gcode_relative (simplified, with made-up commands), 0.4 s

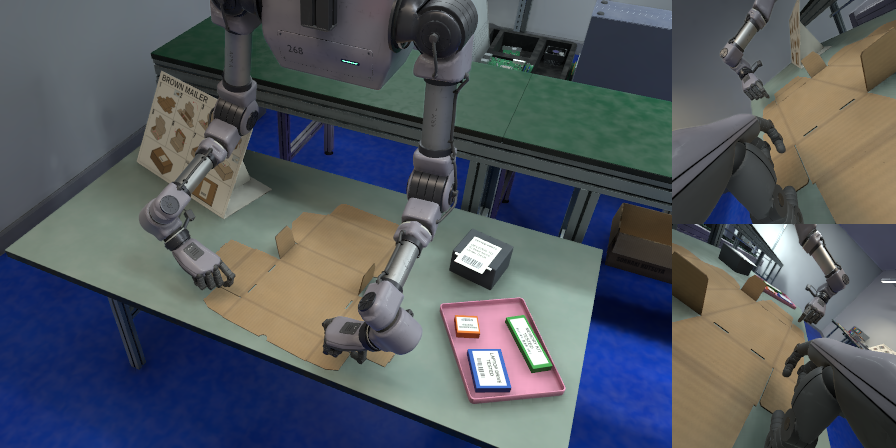R 285 -198 26, 2 18 -98, 10 98 18, 28, tips 16 17 108, 24 76 109, 5 43 74, -11 40 66, -27 38 59. L 320 164 26, -3 -18 -98, 10 98 -18, 28, tips 16 -17 108, 24 -76 110, 5 -43 74, -11 -40 66, -27 -38 59. Base. Camera 1083 508 1112, -69 -33 -65, -44 90 1

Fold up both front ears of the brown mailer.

T1 G91 G1 X1.0 Y2.0 Z-14.7
T2 G91 G1 X0.9 Y-2.7 Z-14.7
